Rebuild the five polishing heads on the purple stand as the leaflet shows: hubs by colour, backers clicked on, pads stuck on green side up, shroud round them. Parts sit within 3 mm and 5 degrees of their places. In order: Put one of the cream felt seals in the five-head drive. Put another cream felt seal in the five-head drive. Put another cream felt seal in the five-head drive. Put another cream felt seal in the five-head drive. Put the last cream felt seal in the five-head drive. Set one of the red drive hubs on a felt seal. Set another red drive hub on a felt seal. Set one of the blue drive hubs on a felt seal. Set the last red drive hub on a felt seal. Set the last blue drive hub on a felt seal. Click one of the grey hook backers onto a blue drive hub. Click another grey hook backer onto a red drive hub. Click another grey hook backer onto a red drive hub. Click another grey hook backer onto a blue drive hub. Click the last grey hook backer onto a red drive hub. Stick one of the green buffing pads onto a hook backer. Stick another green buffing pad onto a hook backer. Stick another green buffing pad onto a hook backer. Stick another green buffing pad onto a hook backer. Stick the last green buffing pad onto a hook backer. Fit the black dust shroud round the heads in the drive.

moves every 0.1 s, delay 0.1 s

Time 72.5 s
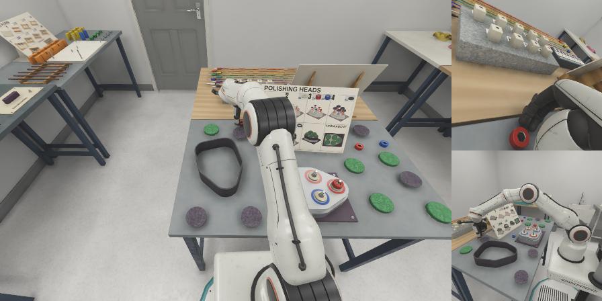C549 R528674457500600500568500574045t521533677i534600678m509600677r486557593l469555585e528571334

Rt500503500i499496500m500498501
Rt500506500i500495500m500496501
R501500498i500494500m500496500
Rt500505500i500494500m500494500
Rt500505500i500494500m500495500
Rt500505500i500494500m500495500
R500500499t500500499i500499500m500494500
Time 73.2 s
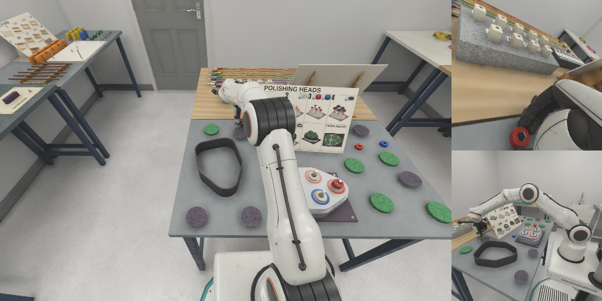C549 R528673457500600500568500574032t521539677i534593679m509593678r486557593l469555585e528571334

Rt500500499m500495500
Ri500500499m500495500
Rm500494500
Rm500494500
R500498499t501504499i500497499m500499499l501500499
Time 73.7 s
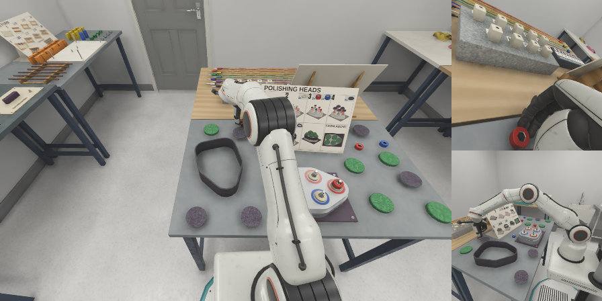C549 R528674457500600500568500574029t521538676i534592678m509585678r486557593l469555585e528571334

R498488499500501500500t501511498i499495499m500498498r500500497l501501497
R492477498500502500500t501515497i499493499m500496497r500500496l501501496
R475475498500507500500t500511498i499495499r500500496l501501496
R458484497500512500500t500511498i499493499r500500496l501501496
R448493497500513499500t501512497i499493498m499494497r500500496
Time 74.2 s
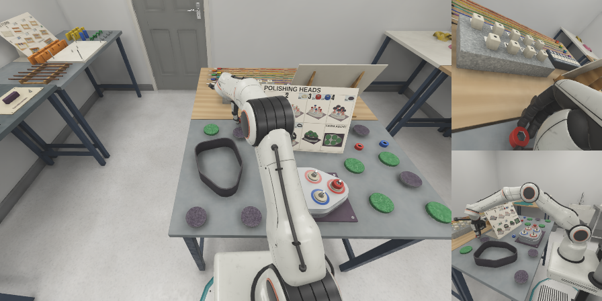C548 R523666457499600500572500570026t521541676i534591678m509585678r486557590l470556581e525571333

R445497496499513499500t501514496i499492497r500501496l500501497
R446497495499510500500r500501496l500501497
R446495495i499492498r500501496l500501497
R447490493500496500500t501513497r499501496l500501497
R450487490500488500500
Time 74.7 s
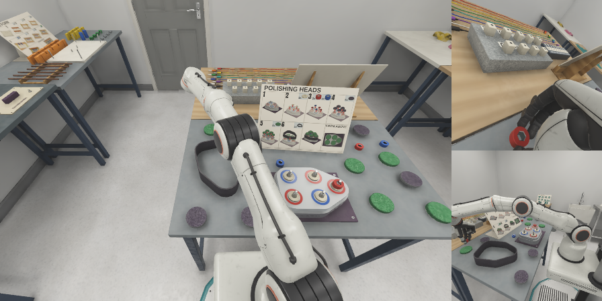C549 R494663455500600500584500555025t521541676i534591678m508584677r486558583l470558576e509588337

R452481484500485501500m500495498r499501497l500501498
R458477476500485501500
R465474467500486501500r500502499
R476473462500488501500
R496477460500493501500
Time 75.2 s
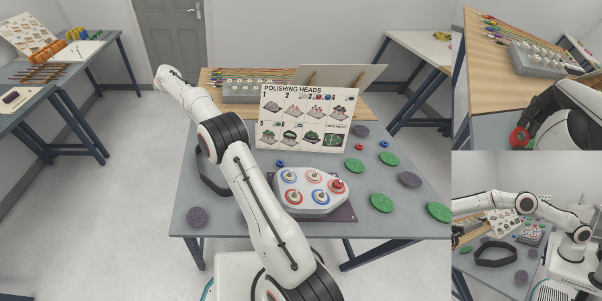C549 R469653444501600500568499574025t521541676i534591678m508584677r486559580l469559573e503576327

R516481459
R534487463499501501500
R543491468499503500500
R547494471499505500500
R548494471499506500500
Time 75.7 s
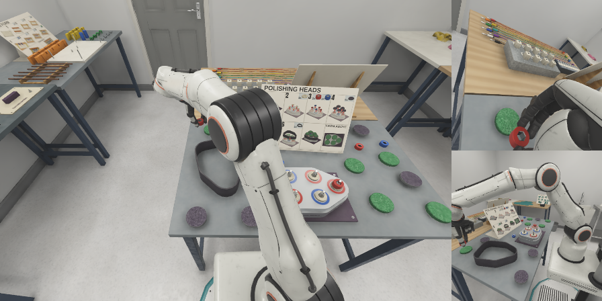C548 R478645425500600501564499577025t521541676i534591678m508584677r486560580l469559573e513552310

R550494471499506499500
R548494471499506499500
R548494471499506499500
R547494471499505499500
R548494471499505499500
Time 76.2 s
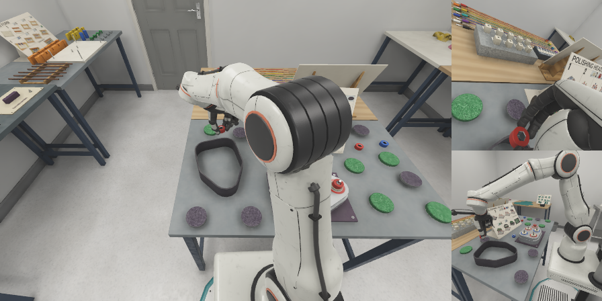C548 R503642409499600501572500570025t521541676i534591678m508584677r486560580l469559573e526540295

R548494471499506499500
R547495471499506499500
R544496471499505499500
R528500476499504499500m500496499r500501499
R512505481
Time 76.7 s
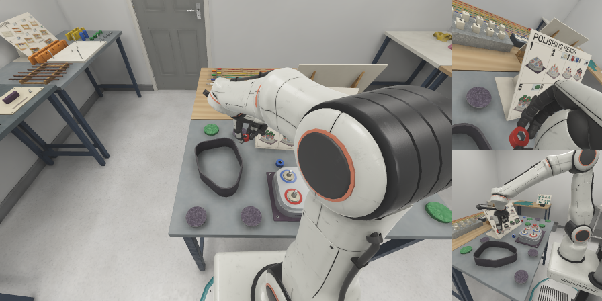C548 R528640393499600501578500563025t521541676i534591678m508584677r486560580l469559573e536534278

R504505489
hold
hold
hold
hold
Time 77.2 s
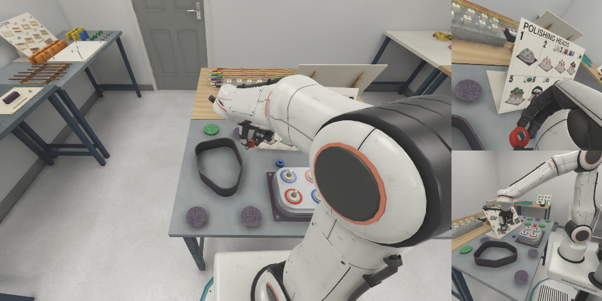C548 R531642388500600500579500562025t521541676i534591678m509584678r486561579l469559573e538533275

hold
hold
R500500500
hold
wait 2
B499497500
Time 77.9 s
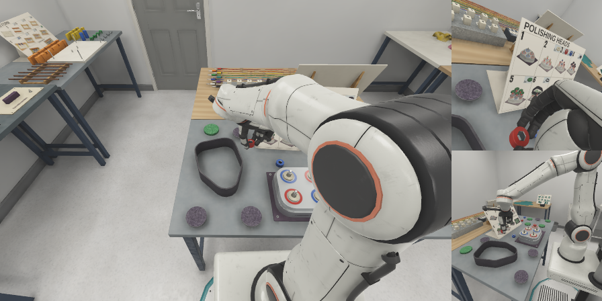C548 R531642388500600500579500562025t521541676i534591678m509584678r486561579l469559573e538533275

B495490500
B490480500
B484469500
B479460500
B476453500
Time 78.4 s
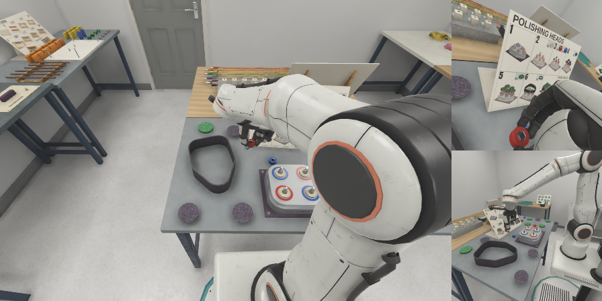C548 R531642388501600500579500561025t521541676i534591678m509584678r486561579l469559573e536533276

Ri498491497 B473448500
R501499499 B472445500
B471445499
B472445499
B474449500
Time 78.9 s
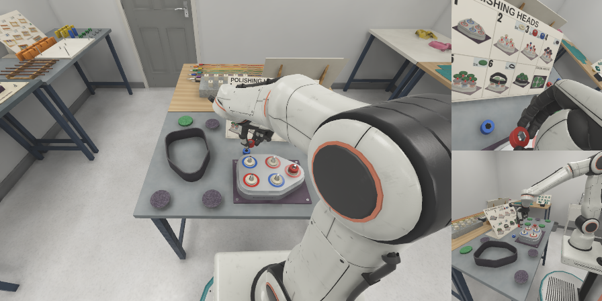C548 R531642388500600500579500562025t521541676i533591678m509584678r486561579l469559573e535533276

B477456500
B481465500
B487474500
B492484500
hold
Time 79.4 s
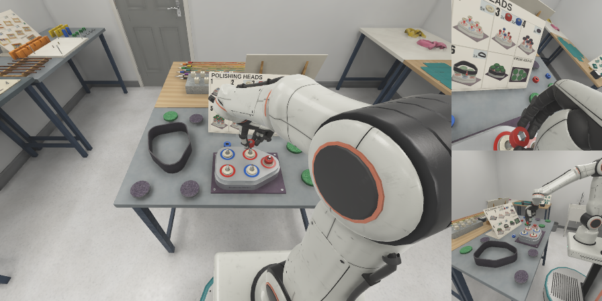C548 R531642388500600500579500562025t521541676i533591678m509584678r486561579l469559573e536533276

hold
hold
hold
hold
R502505499500502500500
